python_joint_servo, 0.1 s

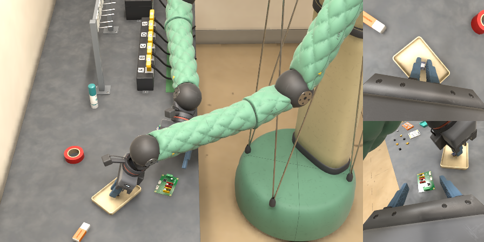R joints 30 18 -67 89 3 -38 -140, 750 149 65, 65 50 -58, 61 -80 -1, 80. L joints 27 0 -8 66 20 -66 146, 933 119 25, 39 -30 -87, -62 -79 -1, 14. Torso joints 928. Camera 1405 1206 1434, -40 -60 -69, -83 56 -1
right.servo_j([0.523, 0.313, -1.165, 1.558, 0.044, -0.666, -2.445])
right.gripper.move(0.080)
left.servo_j([0.466, 0.005, -0.135, 1.148, 0.344, -1.158, 2.540])
left.gripper.move(0.014)
torso.move(0.928)

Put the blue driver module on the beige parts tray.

left.servo_j([0.467, 0.004, -0.135, 1.145, 0.343, -1.158, 2.540])
left.gripper.move(0.032)
